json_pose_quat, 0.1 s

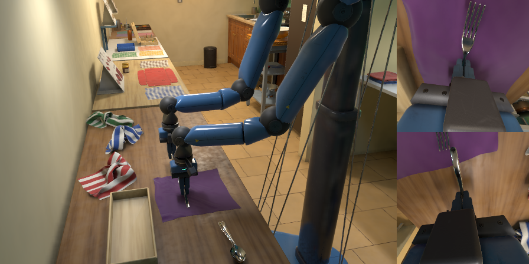R 514 -165 862, 0 0 -100, 100 0 0, 6. L 497 37 817, 0 0 -100, -100 0 0, 7. Base. Camera 647 1065 1540, -18 -89 -42, -98 21 -2
{"right": {"position": [0.514, -0.165, 0.862], "rotation": [0.000, -0.708, -0.706, -0.001], "gripper": 0.006}, "left": {"position": [0.497, 0.037, 0.817], "rotation": [0.001, -0.705, 0.709, -0.002], "gripper": 0.007}, "base": [0.000, 0.000, 0.000]}

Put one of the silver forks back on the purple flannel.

{"right": {"position": [0.514, -0.165, 0.863], "gripper": 0.004}, "left": {"gripper": 0.030}}
